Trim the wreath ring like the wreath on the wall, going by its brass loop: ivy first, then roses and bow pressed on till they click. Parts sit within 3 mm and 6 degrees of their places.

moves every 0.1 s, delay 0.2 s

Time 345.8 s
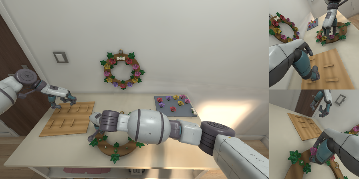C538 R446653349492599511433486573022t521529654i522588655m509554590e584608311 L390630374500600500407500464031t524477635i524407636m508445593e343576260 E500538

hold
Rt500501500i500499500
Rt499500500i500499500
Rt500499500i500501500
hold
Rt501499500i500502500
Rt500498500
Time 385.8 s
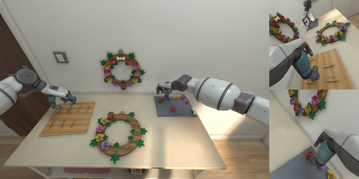C538 R554648419495599512454487588033t521521653i522594655m509554592e635574300 L391630375500600500407500464031t524477635i524407636m508445593e344576260 E500538

R500519499m500500499
R499511499500500500500t500502500i500499500m500500501e498502501
R500504500t500501500m499500500
Rm500500501
Ri500499500
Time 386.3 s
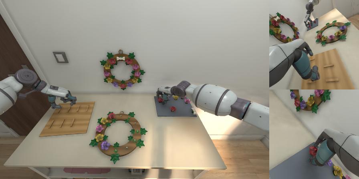C538 R555657418494599512455487589031t521522653i522593655m509554592e634579298 L391630374500600499407500464031t524477635i524407636m508445593e343576260 E500538

Rm500500499
Rt500503500i500497500m500500501
Rt500506500i500496500
Rt500509500i500496500m500500501
Rt500504500i500496500
Rt500503500i500496500
Rt500499500i500499500
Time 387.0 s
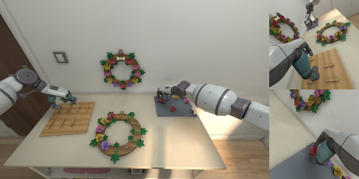C538 R555657418494599512456487589024t521528653i522589655m509554593e634578299 L391630375500600500407500464031t524477635i524407636m508445593e343576260 E500538

Rm500500499
Rm500500498
Rt500501500i500499500
hold
Rm500500499
R500499500
R500493500i500499500
R499484499
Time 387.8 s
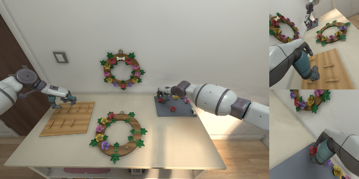C538 R555657418494599512456487589022t521529653i522587655m509554591e634578299 L391630375500600500407500464031t524477635i524407636m508445593e343576260 E500538

R495471495
R489463487t500501500
R476469471e512490493
R465481456i500499500e511496491
R458493447
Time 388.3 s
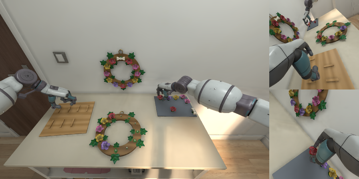C538 R552645415494599512456487589021t521529653i522587655m509554591e636575297 L390630374500600499407500464031t524477635i524407636m508445593e343576260 E500538

R456496447t500501500i500498500
R456500446499501500500
R456501446t500502500e497513497
R456500446e495512500
R456500447e492514502
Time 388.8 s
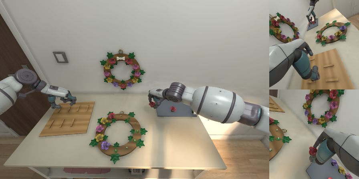C538 R531641389495599512457487589021t521529653i522587655m509554591e640577293 L390630374500600499407500464031t524477635i524407636m508445593e343576260 E500538

R456501446e488518504
R456499447e484518506
R456500446e481520508
R456500446e476522510
R457501446e472524512
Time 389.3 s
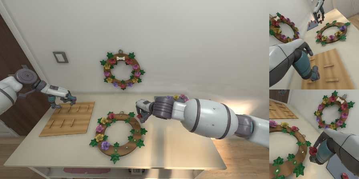C538 R509641362494599512457487589020t521530653i522587655m509554591e635585294 L390630374500600499407500464031t524477635i524407636m508445593e343576260 E500538

R457500447500501500500e468524513
R456500447e463526514
R457500447e458527514
R461503452e459527511
R467507460e463525507
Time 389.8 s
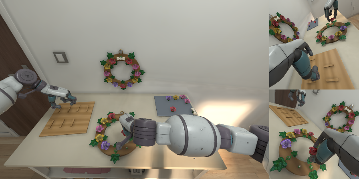C538 R488640334494599513458486590020t521530653i522587655m509554591e620598299 L390630375500600500407500464031t524477635i524407636m508445593e343576260 E500538

R478510475e475518502
R490513487e488512498
R498509496
hold
Ri500498500
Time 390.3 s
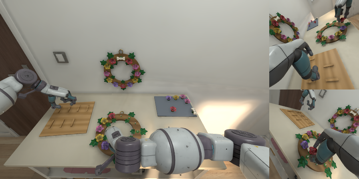C538 R476644320495599513458486590020t521530653i522587655m509554591e605608302 L391630374500600499407500464031t524477635i524407636m508445593e344576260 E500538

hold
hold
R500507499t500502500i500498499
R500514498
R500516497500500501500
R500512499
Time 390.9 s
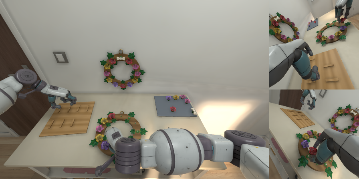C538 R476646319494599512458486590020t521530653i522586655m509554591e605609301 L391630374500600500407500464031t524477635i524407636m508445593e343576260 E500538

hold
R500503500
R500500500
hold
hold
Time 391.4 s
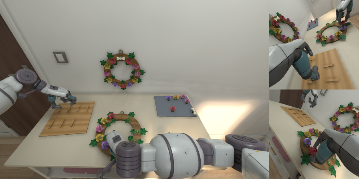C538 R476651319494599512458486590020t521530654i522586655m509554591e606612298 L390630374500600500407500464031t524477635i524407636m508445593e343576260 E500538

R500501501501500500500
R500502502501500499500
R501503502e500498502
R500503502e501497502
R500503501e501499500
R500503499e501501499
hold
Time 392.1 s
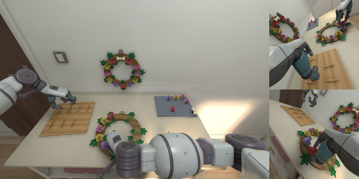C538 R476652319494599513458486589021t521529654i522587655m509554591e606611299 L391630374500600500407500464031t524477635i524407636m508445593e343576260 E500538

hold
hold
hold
R500493500
R500485502500499500500
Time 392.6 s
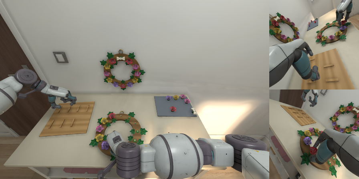C538 R476652319494599513458486589019t521531653i522586655m509554591e606612299 L391630374500600500407500464031t524477635i524407636m508445593e343576260 E500538

R500474511501493500500
R501471524502486500500e517466516
R502477543503477500500e528453517
R502491556504470500500e532448513
R503508560504466501500e529451509
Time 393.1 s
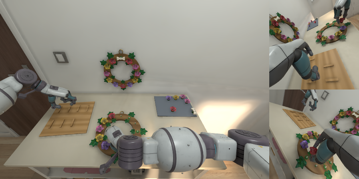C538 R476644324493599514449484585019t521531653i522585655m509554591e609605302 L391630374500600500407500464031t524477635i524407636m508445593e344576260 E500538

R503521554504466502500
R503535537503471503500
R502541520502477503500
R502536507501486502500
R501524502
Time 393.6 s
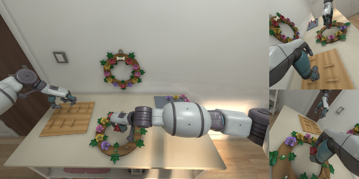C538 R476649348486598515414480546019t521531653i522586655m509554591e619583308 L391630374500600499407499464031t524477635i524407636m508445593e343576260 E500538

R500512500500499501500
hold
hold
R500503500
hold
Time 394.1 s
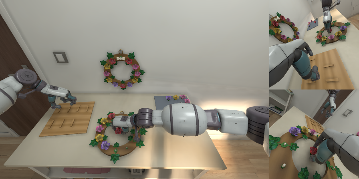C538 R477660350482597514409478535018t521532653i522585654m509554591e618583310 L390630375500600500407500464031t524477635i524407636m508445593e343576260 E500538

Ri500499500
Ri500499500
Rt500499500i500501500
Ri500501500
Rt500498500i500502500
Rt501497500
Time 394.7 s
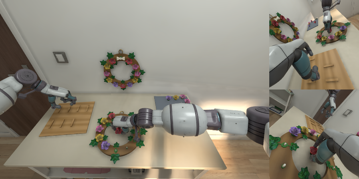C538 R477660350482597514409478535018t521532653i522586655m509554591e618583309 L390630374500600500407500464031t524477635i524407636m508445593e343576260 E500538

Rt500492500i499505500
Rt501486501i499508500m500500501
Rt501484501m500500502
Rt501483501
Rt502484500i500502500
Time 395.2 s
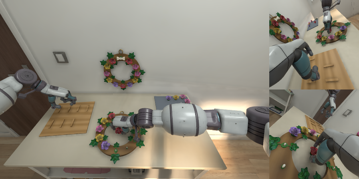C538 R476660350482597514409478535025t521528653i522593655m509554591e618583309 L391630374500600500407500464031t524477635i524407636m508445593e343576260 E500538

Rt502486500
Rt502487500
hold
R502502500t501490501
R502498500
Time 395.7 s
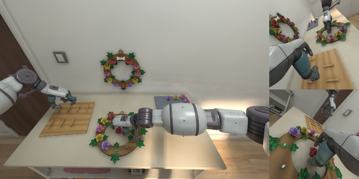C538 R476659350482597514409478535036t522519652i522596655m509554592e618583310 L391630374500600500407500464031t524477635i524407636m508445593e343576260 E500538

R501491500e503493501
R501483500t500497501e503488503
R500479500t499506500
R500482500t499509500
R500489500t499508500
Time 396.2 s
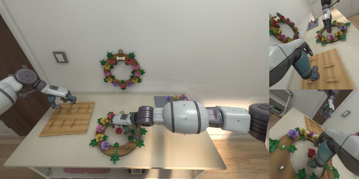C538 R477654350482597514409478535045t522510654i522596655m509554592e619580310 L390630374500600500407500464031t524477635i524407636m508445593e343576260 E500538

R500495500t500505500
hold
hold
hold
R500493500
R500486500
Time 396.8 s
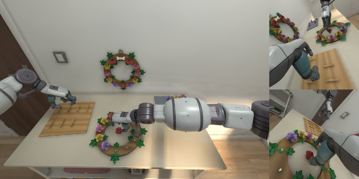C538 R477650350482597514409478535035t522519654i522596655m509554592e619577311 L390630374500600499407500464031t524477635i524407636m508445593e343576260 E500538

R500481501
R500483500
R500489500
hold
hold
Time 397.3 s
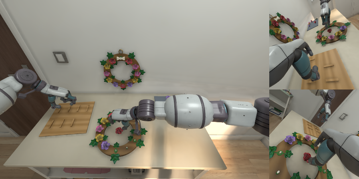C538 R477644350482597514409478535035t522520654i522596655m509554592e620573311 L390630374500600500407500464031t524477635i524407636m508445593e343576260 E500538

hold
hold
R499501500499508500500t500503500i500497500
R499503500498518499500t500501500i500499500e496530491
R499506499497527498500i500499500
R500506500498532499500t500501500i500499500
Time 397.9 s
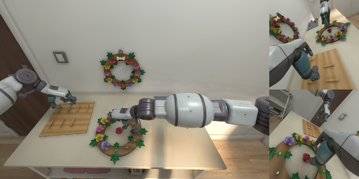C538 R477643350482597514410478538034t521520654i522596655m509554592e620574311 L391630374500600500407500464031t524477635i524407636m508445593e343576260 E500538

R500507500497535499500m500500499e478543493
R499506500497536499500m500501500e472537498
R499505501497535499500e466533501
R499507500498534500500m500500501e464532501
R500507500498531500500e466527501
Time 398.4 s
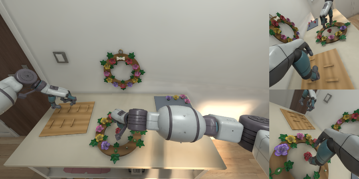C538 R477646350492599514442484580032t521522654i522594655m509554592e612594307 L390630374500600500407500464031t524477635i524407636m508445593e343576260 E500538

R500505500499525500500
R500502500499515499500
hold
hold
hold
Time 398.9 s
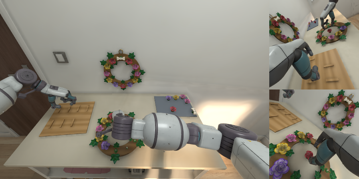C538 R477648350497599513483487598032t521522654i522594655m509554593e598606307 L391630374500600500407500464031t524477635i524407636m508445593e343576260 E500538

hold
R500506500500501500500
R500512500500502500500
R500518500500503500500
R499520500501503500500e496508496
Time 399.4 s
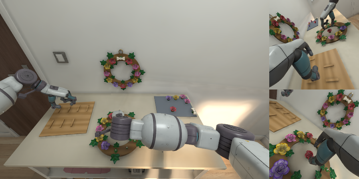C538 R477650350498599513485487598032t521522654i522594655m509554593e597607307 L391630374500600500407500464031t524477635i524407636m508445593e343576260 E500538

R499520500
R500515500
R501508500
R501503500
hold
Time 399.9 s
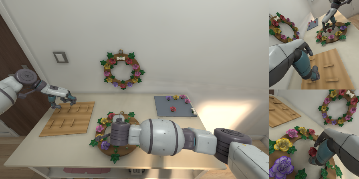C538 R477658350499599514488486598032t521522654i522594655m509554593e596611305 L391630374500600499407500464031t524477635i524407636m508445593e343576260 E500538

hold
Rt500504500i500496500
Rt500505500i500495500
Rt500505500i501495500
Rt500505500i501495500
Rt500505500i501495500
Rt500501500i500499500
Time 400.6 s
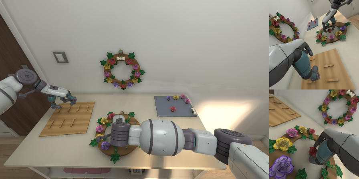C538 R477658350499599514488486598025t522526654i522589655m509554593e596611304 L390630374500600500407500464031t524477635i524407636m508445593e343576260 E500538

Rm500500499
Rt500500499m500500498
hold
Rt500502500i500497500
hold
R500499500
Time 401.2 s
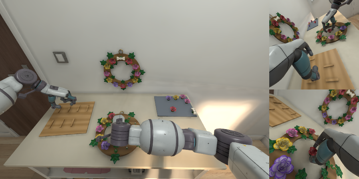C538 R477658350499599514488486598024t522527653i522588655m509554591e596611304 L391630374500600499407500464031t524477635i524407636m508445593e343576260 E500538

R500492500
R500483499
R499468494500499500500e500488509
R499459484500498499500e500486511
R499463464500497499500e499492506
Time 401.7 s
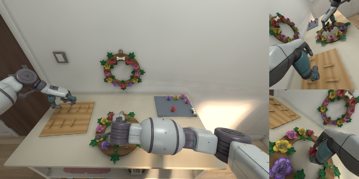C538 R477654350499599514488486598023t522528654i522587655m509554591e596610305 L391630374500600500407500464031t524477635i524407636m508445593e343576260 E500538

R498478444500497500500e498505498
R498493437500497500500e496512493
R498503443500497500500e495515491
R499511463
R499515481499499499500
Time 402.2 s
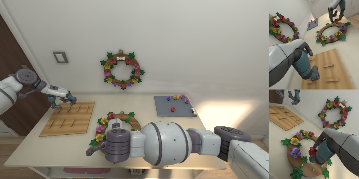C538 R477642328498599515484485598023t522528654i522587655m509554591e596609306 L391630374500600499407500464031t524477635i524407636m508445593e343576260 E500538

R500511494
hold
R500501500
hold
hold
R499506499
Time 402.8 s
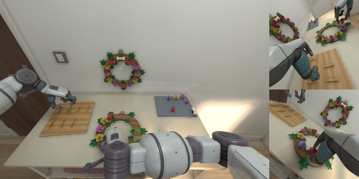C538 R476646320498599514482486597023t521528654i522587655m509554591e595613303 L390630374500600500407500464031t524477635i524407636m508445593e343576260 E500538

R498511498
R499514498500500501500
R500511499
hold
R500502500
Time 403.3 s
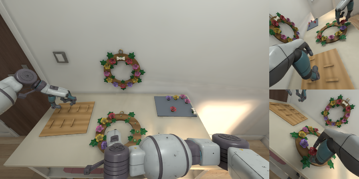C538 R476650320498599514482486597023t521527654i522587655m509554591e595615301 L391630374500600499407500464031t524477635i524407636m508445593e343576260 E500538

hold
hold
R500500502e500496503
R500501503
hold
hold
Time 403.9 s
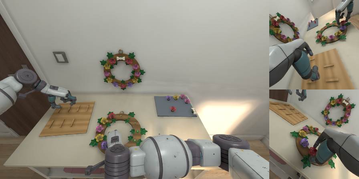C538 R476651320497599514482486597023t521527654i522587655m509554591e596615301 L390630374500600500407500464031t524477635i524407636m508445593e343576260 E500538

hold
hold
R501499500
hold
R501500499
hold
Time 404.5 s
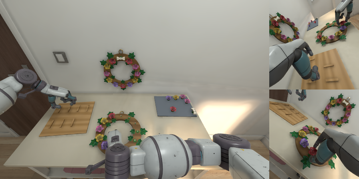C538 R476651320497599514482486597023t521527654i522587655m509554591e596615301 L391630374500600500407500464031t524477635i524407636m508445593e343576260 E500538

hold
hold
R500501501
hold
R500502500
R500502500
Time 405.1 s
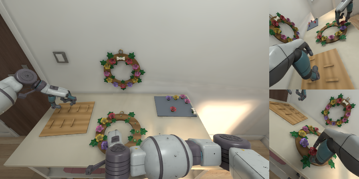C538 R476651320497599514482486597023t521527654i522587655m509554591e597615301 L391630374500600500407500464031t524477635i524407636m508445593e343576260 E500538

R500503500
R500503500
hold
hold
hold
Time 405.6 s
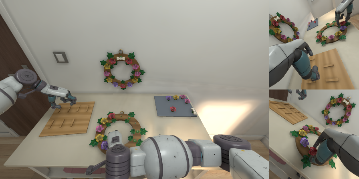C538 R476653320497599514482486597023t521527654i522587655m509554591e597615300 L390630374500600500407500464031t524477635i524407636m508445593e343576260 E500538

Rt500501500i500499500
Rt501500500i500499500
Rt500499500i500501500
Rt500499500
Rt500499500i500502500
Rt500498500
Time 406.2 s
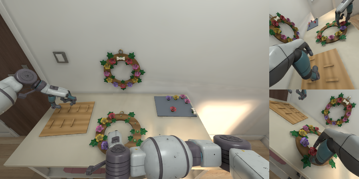C538 R476653320497599514482486597025t522526654i522588655m509554591e597615300 L390630374500600500407500464031t524477635i524407636m508445593e343576260 E500538

Rt500495500i499505500
Ri499506499m500500501
Ri499504499
Rt500499499m500500502
hold
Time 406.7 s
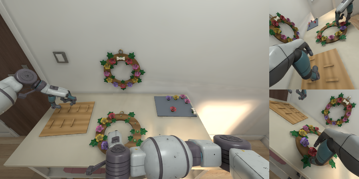C538 R476653320497599514482486597032t522522654i522594655m509554591e597615300 L390630374500600500407500464031t524477635i524407636m508445593e343576260 E500538

hold
R500496500
R500490500
R505482506
R515478517499501499500e512484508
R527480530499503499500e525477505
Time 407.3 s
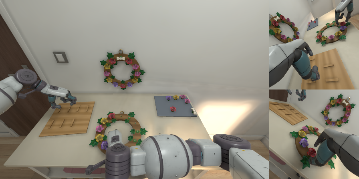C538 R476650320497599514482486597033t522521653i521595654m509554593e597615301 L391630374500600500407500464031t524477635i524407636m508445593e343576260 E500538

R538488541498504500500e536475499
R544496547498504500500e542476493
R547500550498504500500e541478490
R546499550498504500500e537477490
R546500550498505500500e533478489
